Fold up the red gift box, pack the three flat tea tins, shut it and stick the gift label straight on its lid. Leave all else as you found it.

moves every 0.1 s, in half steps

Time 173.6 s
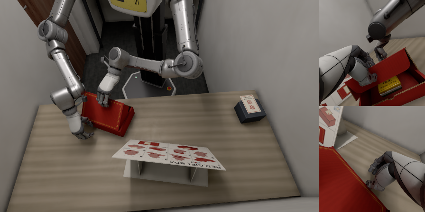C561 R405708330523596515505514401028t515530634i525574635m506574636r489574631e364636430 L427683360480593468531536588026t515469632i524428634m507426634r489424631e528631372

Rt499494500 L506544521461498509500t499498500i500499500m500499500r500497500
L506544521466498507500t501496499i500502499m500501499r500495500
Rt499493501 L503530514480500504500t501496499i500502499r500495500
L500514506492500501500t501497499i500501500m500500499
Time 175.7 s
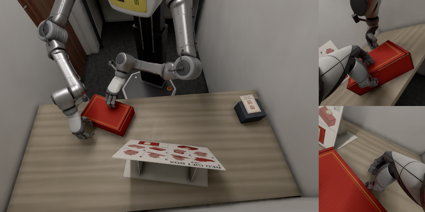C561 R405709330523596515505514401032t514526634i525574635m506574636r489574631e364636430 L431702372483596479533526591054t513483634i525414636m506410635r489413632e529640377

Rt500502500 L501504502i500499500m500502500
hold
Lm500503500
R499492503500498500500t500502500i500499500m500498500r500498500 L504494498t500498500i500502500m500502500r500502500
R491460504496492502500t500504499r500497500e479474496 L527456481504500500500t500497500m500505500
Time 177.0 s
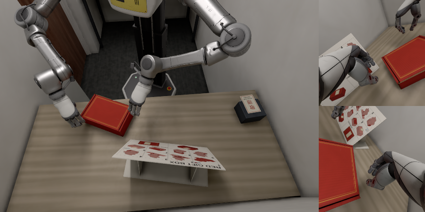C561 R397688338499600497557498418021t516532634i525569636m506570635r489571631e343622437 L471681349486599494536511593036t514475634i525424635m506422635r489423632e570602380

R486488536481450516500t500499500 L632488522504504483500t501495500i500505500m500505500r500505500e582428558
R487492538481452516500 L628490532504504483500t501496500i500504500m500504500r500505500e572430561
R486494534482454514500 L627492541503504481500t501496500i500503500m500505500r500503500
R490496523490472508500 L625494547501504480500t501491498i500506499m500503500
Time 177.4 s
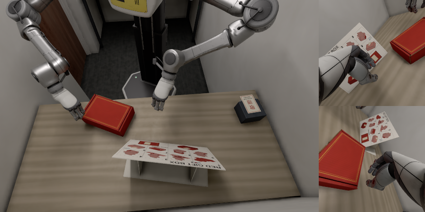C561 R394686344491598483580497440022t515532634i525569635m506570635r489571631e336617442 L496679354496600496540505592026t515470634i525429635m506427635r489429632e587587394

R495498509497490503500 L624494551501504480500t502480494i499512497m500506498
L623496554501504480500t500501500i500501500m501500500
L621496559500506478500i500495501m500500501
L618498562500506478500t498511503
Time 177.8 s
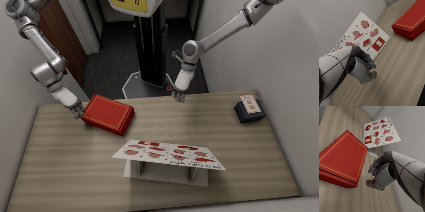C561 R393686345490597479585497447022t515531634i525569635m506570635r489571631e335616442 L526678366512599496543499590016t516464633i524434635m507430635r489429632e597573411

L619498564500504478500
L619498564500504478500
L618498562500506478500
L617500565500508478500
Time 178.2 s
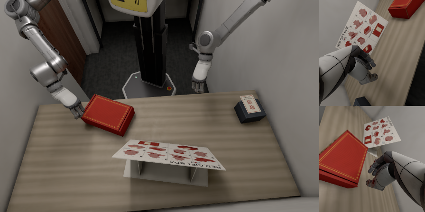C561 R393686345490597479585497447022t515531634i525569635m506570635r489571631e335616442 L552678379527596494546492588021t515468634i524430635m506430636r489429632e600558425

L617502565500508478500
L616502563501508476500e498458542
L616502563500510474500
L616504563499514472500
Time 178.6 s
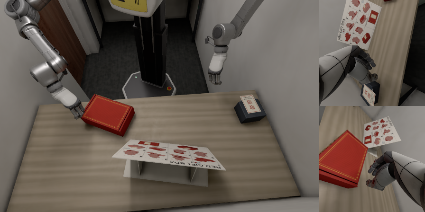C561 R393686345490597479585497447022t515531634i525569635m506570635r489571631e335616442 L577678392542590491550485585022t515468634i524430635m506430636r489429632e599549435

L619506564501516470500
L615510561501522465500
L612514558501528461500
L596522550503538455500
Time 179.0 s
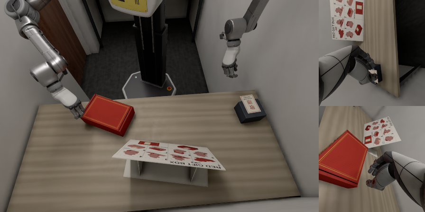C561 R393686345490597479585497447022t515531634i525569635m506570635r489571631e336616442 L599679404558580484557474578022t515468634i524430635m506430636r489429632e599548435

L577528540505548448500
L546534522505554448500
L520534507506554450500
L506534498508554449500
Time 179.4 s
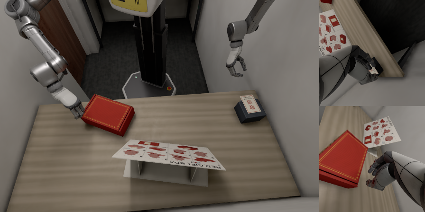C561 R393686345490597479585497447022t515531634i525569635m506570635r489571631e336616442 L614685409573557462568450554022t515468634i524430635m506430636r489429632e601559428

L503534497508552449500
L506534498508552449500
L507530497508550451500
L507530497508548451500e507558491
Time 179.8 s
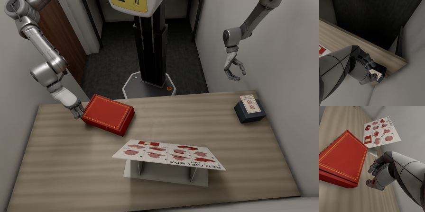C561 R393686345490597479585497447022t515531634i525569635m506570635r489571631e335616442 L616692407568531433557421522022t515468634i524430635m506430636r489429632e603573423

L507528497506548452500
L509526496506546452500
L511526489507544454500
L514528481507544454500
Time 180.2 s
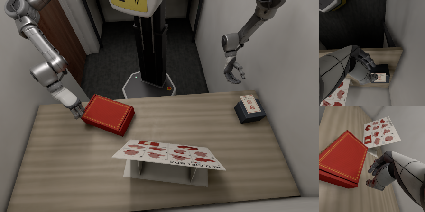C561 R393686345490597479585497447022t515531634i525569635m506570635r489571631e335616442 L617698404549514414530405502022t515468634i524430635m506430636r489429632e604585421

L517528472506542457500
L521526450505534465500
L523524435503522475500
L514514454503512486500
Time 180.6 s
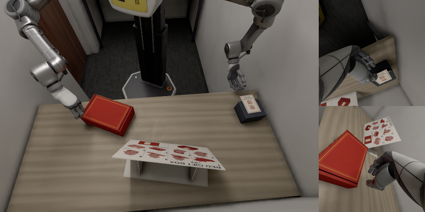C561 R393686345490597479585497447022t515531634i525569635m506570635r489571631e335616442 L621704394528507404504400494022t515468634i524430635m506430636r489429632e603592419

L504502483
hold
hold
hold
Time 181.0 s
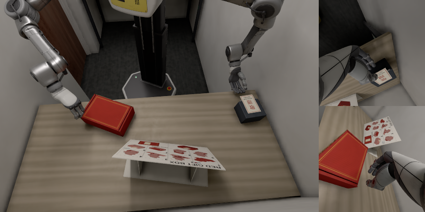C561 R393686345490597479585497447022t515531634i525569635m506570635r489571631e335616442 L621704391527508404502400493022t515468634i524430635m506430636r489429632e603592419

hold
R499498503
R497498503
hold
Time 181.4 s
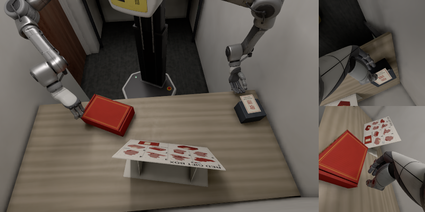C561 R393686345490597479585497447022t515531634i525569635m506570635r489571631e335616443 L621704391527508404502400493022t515468634i524430635m506430636r489429632e603592419

hold
L499498503
hold
L501502493496500500500t500499500i500501500r500501500
L509508475490500497500
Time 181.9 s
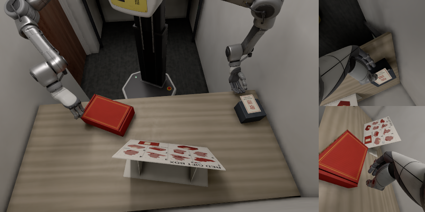C561 R393686345490597479585497447022t515531634i525569635m506570635r489571631e335616443 L621704391527507404502400493022t515468634i524430635m506430636r489429632e603593419

L512510461488500496500t500497500i500503500m500503499r500504500
L512506456490500497500i500501500m500502500
L510502466t500494498i500503499m500503499r500506500
Lt500499500i500502500m500502500r500502500
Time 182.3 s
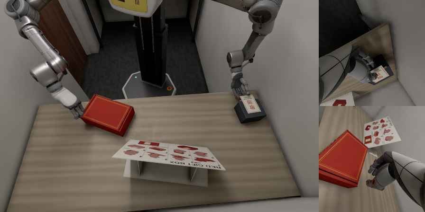C561 R393686345490597479585497447022t515531634i525569635m506570635r489571631e335616443 L624706382527500404500400500015t516465634i524433635m506433635r489434632e602597417

R498498505 Lt500498501i500503501m500505500r500505500
L499496503r500506500
Lt500497500i500505500m500505500
Lt501495500i500507500m500505500r500506500
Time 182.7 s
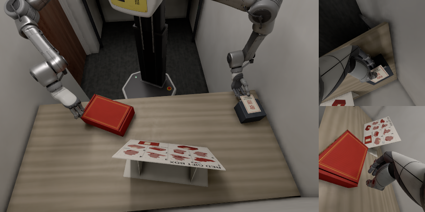C561 R393686345490597479585497447022t515531634i525569635m506570635r489571631e335616443 L625706381527500404500400500009t516463634i525437636m506438635r489441632e602596417

Lt501495500i500506500m500505500
Lt501496500i500506499m500505500
Lt501495500m500504500
Lt500499500m501500500r500502500
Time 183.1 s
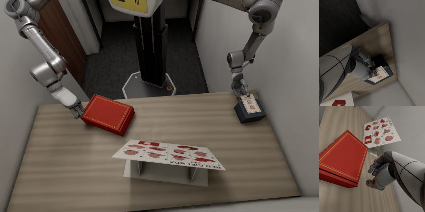C561 R393686345490597479585497447022t515531634i525569635m506570635r489571631e335616443 L625706381527500404500400500000t517459635i525444635m506443636r489444632e602596417

Lt501494498i500503499m500500499r500504500
Lt501490496i499505498m500502498
Lt501489496i499506498
Lt501490496
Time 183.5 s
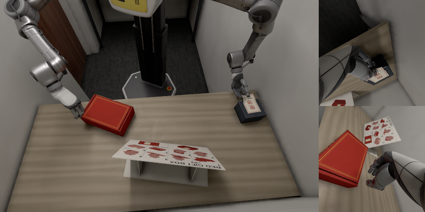C561 R393686345490597479585497447022t515531634i525569635m506570635r489571631e335616443 L624706381527500404500400500000t517457634i525444635m506443635r489448632e602596417

L500494504t501490497i498507498m500503499
L499486507502500499500t501490497
L497482510503500501500t501490497
L496480512505500502500t501490496i499507497m500504498
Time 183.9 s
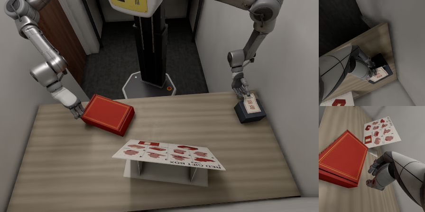C561 R393686345490597479585497447022t515531634i525569635m506570635r489571631e335616443 L624704381527501404500400499000t517456634i524444636m507443635r489448632e602594417

L477470518507500501500t501490496
L442454528512504502500t501490496
L411448525512508502500t501490497
L392454511512512502500t501490497e496448500
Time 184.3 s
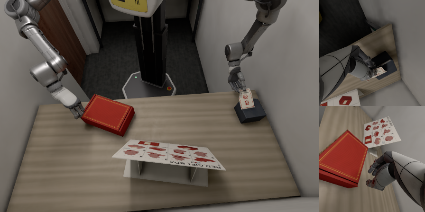C561 R393686345490597479585497447022t515531634i525569635m506570635r489571631e335616443 L614697386525509404502400491000t517457634i525445635m507443635r489448632e603583419

L384468497509512501500t501489497
L383476487504512500500t501489497
L383480483504514500500t501490497
L383482483504514500500t501490496
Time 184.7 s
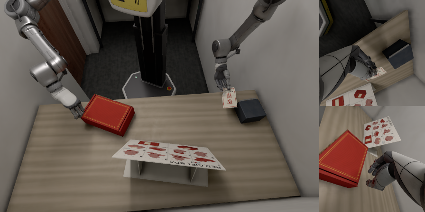C561 R393686345490597479585497447022t515531634i525569635m506570635r489571631e335616443 L589691384517515402501401485000t517456634i525445635m507443635r489448632e602578418

L382484481503514501500t501490496
L381486479502512499500t501490496
L383488476502512499500t501490497
L384488476502512499500t501490497e479540459
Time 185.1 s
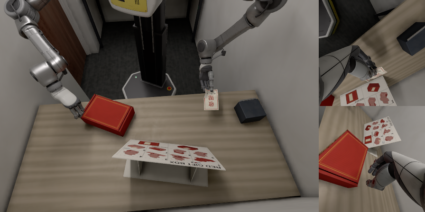C561 R393686345490597479585497447022t515531634i525569635m506570635r489571631e335616443 L564689379508517402499402483000t517457634i525445635m507443635r489448632e600583414

L384490476503514501500t501490497
L384490474503514501500t501490497
L384490474500512500500t501490497
L384490476500512500500t501490497
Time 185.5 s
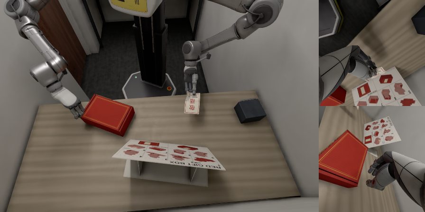C561 R393686345490597479585497447022t515531634i525569635m506570635r489571631e335616443 L539687372499519402498402481000t517456634i525445635m507443635r489448632e594593404

L385492478502512499500t501490496
L384492476502512499500t501490496e440552436
L383490478502510499500e432548433
L383490478502510499500e424546436
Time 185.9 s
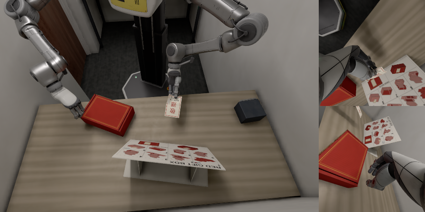C561 R393686345490597479585497447022t515531634i525569635m506570635r489571631e335616443 L518686367492520402496402480000t517457634i525445635m507443635r489448632e583605391

L384490480502510499500e419542438
L385492482504510498500
L384492485504510500500
L384492486503510501500
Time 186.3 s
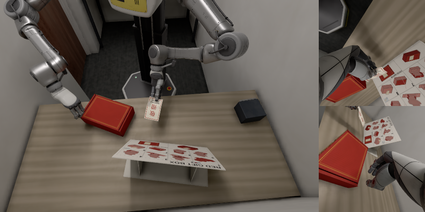C561 R393686345490597479585497447022t515531634i525569635m506570635r489571631e335616443 L490685362484523404493403478000t517457634i525445635m507443635r489448632e565613379

L386490490502508499500
L387490492504508498500
L386492496504508498500e396512462
L386492501504506500500
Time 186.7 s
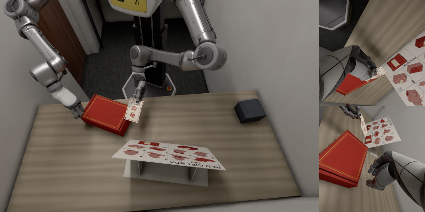C561 R393686345490597479585497447022t515531634i525569635m506570635r489571631e335616443 L466683360479525406491403476000t517457634i525445635m507443635r489448632e544618370

L387492509504504500500
L393494518504504498500
L396498525504502498500
L399502528
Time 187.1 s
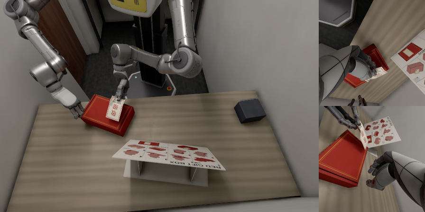C561 R392686345490597479585497447022t515531634i525569635m506570635r489571631e335616443 L442683362477528407489404474000t517457634i525445635m507443635r489448632e521622367

L407512527504500500500
L420528522
L445530514
L477516507502502499500
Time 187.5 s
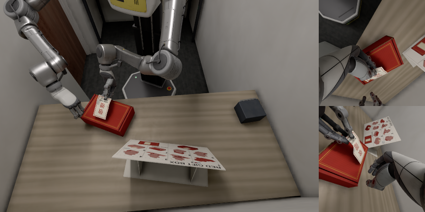C561 R392686345490597479585497447022t515531634i525569635m506570635r489571631e335616443 L425687366477530407489405472000t517457634i525445635m507443635r489448632e504628370

hold
hold
hold
hold
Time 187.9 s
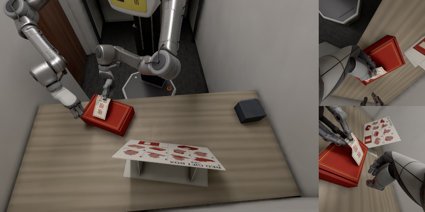C561 R392686345490597479585497447022t515531634i525569635m506570635r489571631e335616443 L424688367477530408489405471000t517457634i525445635m507443635r489448632e503628370

hold
L503498501
L504498500
hold
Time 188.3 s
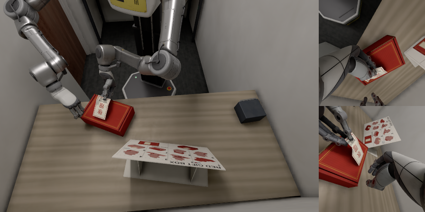C561 R392686345490597479585497447022t515531634i525569635m506570635r489571631e335616443 L425688366477531408489405471000t517457634i525445635m507443635r489448632e504628370

hold
hold
R531500502 L500502500502500504500
R561504501 L498506496502500506500
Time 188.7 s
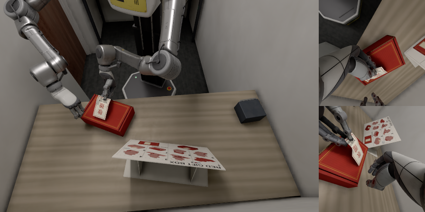C561 R394686345491597479585497447022t515531634i525569635m506570635r489570631e336617442 L424688366476531408490405471000t517457634i525445635m507443635r489448632e504628370

R576508501 L500506494501500508500
R572510501 L500506496501500508500
R565514502 L499506498
R557520503 L500506500501500502500
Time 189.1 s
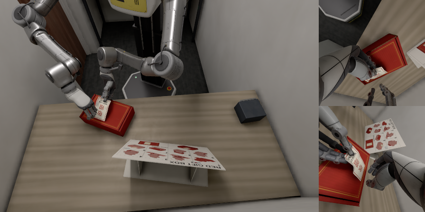C561 R407688345490597479585497447022t515531634i525569635m506570635r489570631e343623438 L424690365475531408494405470000t517457634i525445635m507443635r489448632e506629370

R542524502 L501508502
R529526501 L501508502
R515528500
R505530502
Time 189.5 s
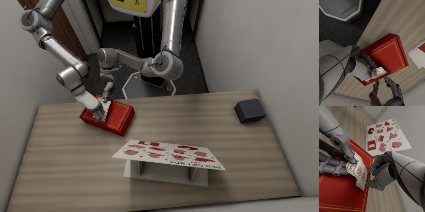C561 R416694345490597479584497447022t515531634i525569635m506570635r489570631e348628437 L424692365475531408494405470000t517457634i525445635m507443635r489448632e506630370

R501524502
R501518502
R501516502
R502516504 Lt501493498i499505498m499503499
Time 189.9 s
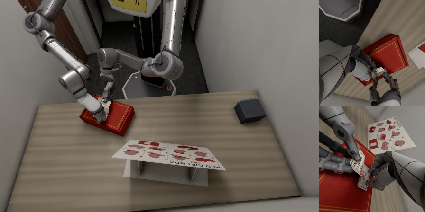C561 R416699345490597479585497447022t515531634i525569635m506570635r489570631e349631437 L424692365475531408494405470000t517457634i525445635m507443635r489448632e506630370

Lt500497499i500502499m500501499
Ri501502501 Lt500500499i500499500m500500499
Lt500500499m500499500r500499500
Ri501503501 Lt500500499i500499500r500498500
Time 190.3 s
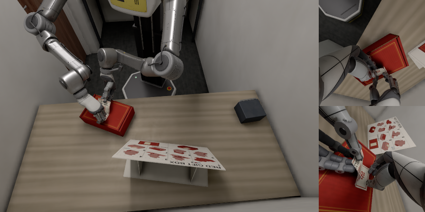C561 R416700345491597479585496447021t515531634i525568635m506570635r489570631e349631437 L424692365475531408494405470000t517458634i525443635m507442635r489448632e506630370

Lt500501500i500499500m500499500r500498500
Ri501504501 Lt500503501i500497500m500497500r500496500
Lt499507501i500492500m500492500r500492500
Li500492500m500490500r500488500
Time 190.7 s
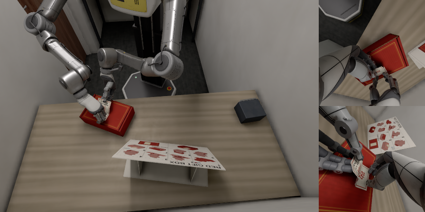C561 R416700345491597479584496447021t515532634i525568635m506570635r489570631e349631437 L424692365475531408494405470006t517462634i525440635m507439635r489443632e506630370

Ri501505501 Lt499504500m500490500
Lr500494500
Li499499500
Ri501505502 L502498504m500501501
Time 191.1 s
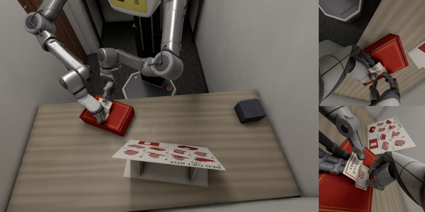C561 R416700345491597479584496447021t516532634i525568635m506570635r489570631e349631437 L424692365475531408494405470018t516465634i525434636m507429635r489433632e506630370

Ri501505502 L508498520m500504500
Ri501506502 L516498539
L520498548
L525494546t500502500i500499500m500499500r500498500
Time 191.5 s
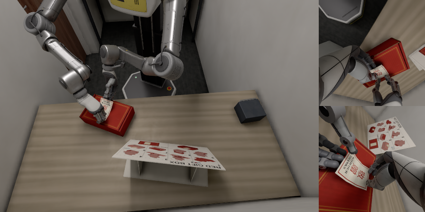C561 R416699345491597479584496447021t515532634i525568635m506570635r489570631e349631437 L427692372475531408494405470017t516466634i525433636m507433635r489433632e507632371

L558482526t499505500i500495500m500495500r500494500
Ri501507501 L595468500t500501500i500499500m500499500r500498500
L618462476t499503500i500497500m500497500r500497500
L618462461t500501500i500499500m500499500
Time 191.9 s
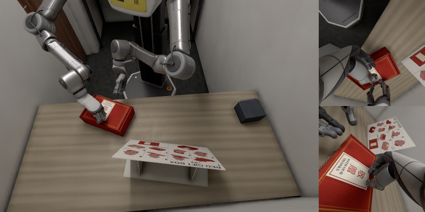C561 R415700345491597479585496447022t515532634i525569635m506570635r489570631e349631437 L443686373475531408494405469022t515469634i525430636m507430635r489429632e522628370

L615464453t499505500i500495500m500495500r500495500
Ri501507502 L604468453t499507500i500493500m500493500r500493500
L564480472e572452503
L522492491i500497500
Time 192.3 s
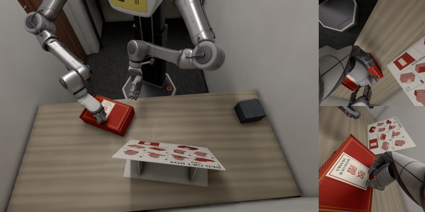C561 R416699345491597479584497447022t515531634i525569635m506570635r489570631e349631437 L464680365475531408494405469036t514475634i525423636m507423635r489422632e545616370

hold
Ri502508502
hold
hold
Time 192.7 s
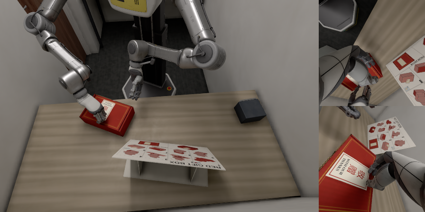C561 R416699345491597479585496447022t515531634i525569635m506570635r489570631e349631437 L464680365475531408494405470038t514476634i525422636m507422635r489421632e545616370

R516508524i501508502
R530508546
R531508561 L501498502
R526508565
